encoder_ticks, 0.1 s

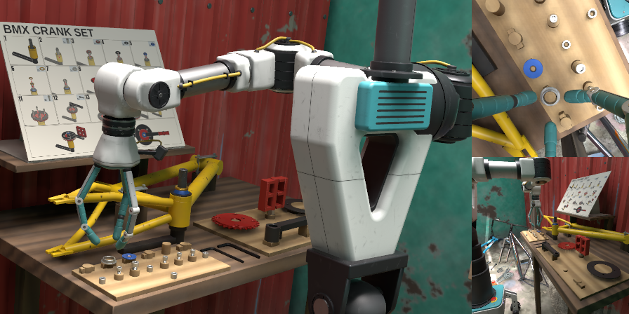R joints 96 3 -98 105 90 -82 -26, 454 176 65, 0 0 -100, -62 78 0, 38, tips 0 -25 199, 22 13 200, -22 13 199. Torso joints 307. Base. Camera -675 800 531, 76 -61 -22, -60 -79 11
3145,2077,936,3238,3076,1112,1747,38,0,-25,199,22,13,200,-22,13,199,307,0,0,2048

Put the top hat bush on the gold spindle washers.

3137,2076,929,3236,3067,1117,1746,38,0,-25,199,22,12,200,-22,13,199,307,0,0,2048
